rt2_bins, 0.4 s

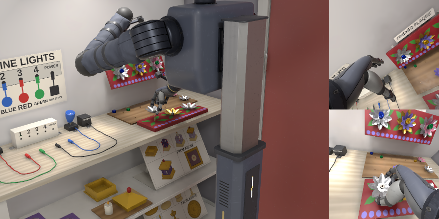R 453 -120 75, 17 39 -91, 92 -39 1, 43, tips 15 7 124, 15 85 125, 6 44 70, -10 41 62, -21 40 55. L 590 -17 314, 0 0 -100, -100 0 0, 96, tips 15 12 123, 21 -106 124, 4 -106 125, -13 -107 122, -28 -104 102. Base. Camera -789 971 683, 69 -64 -35, -69 -73 -2

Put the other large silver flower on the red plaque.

0 125 130 120 128 128 128 180 128 128 128 128 128 128 128 128 128 128 128 128 128 128 128 128 128 128 128 128 128 0 128 128 128 128 128 128 128 128 128 128 128 128 128 128 128 128 128 128
